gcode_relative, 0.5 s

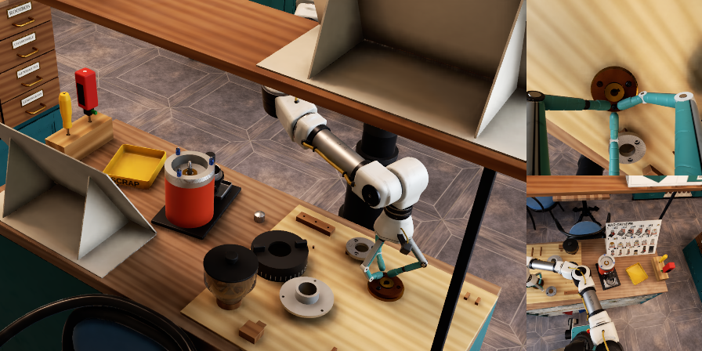R 458 241 847, 0 0 -100, 22 -98 0, 14, tips 0 -13 167, 11 6 167, -11 7 167. Base. Camera 1653 625 1991, -70 -42 -58, -55 83 6

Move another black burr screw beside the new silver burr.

G91 G1 X0.1 Y0.6 Z-1.5
M100 (thumb) 0.0 -0.7 1.0
